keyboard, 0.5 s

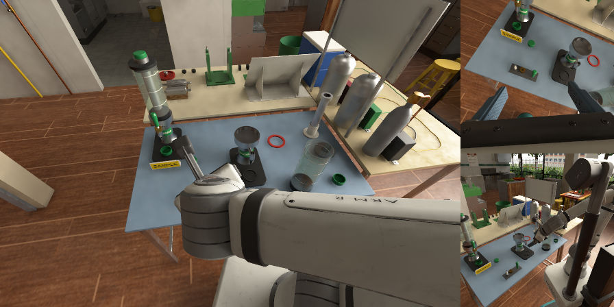R -50 369 229, -15 75 65, 83 -26 49, 98. Base. Camera 1544, 0 76 65, 100 0 0

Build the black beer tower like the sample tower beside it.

> d52 f29 w88 i3 e15 j5 x54
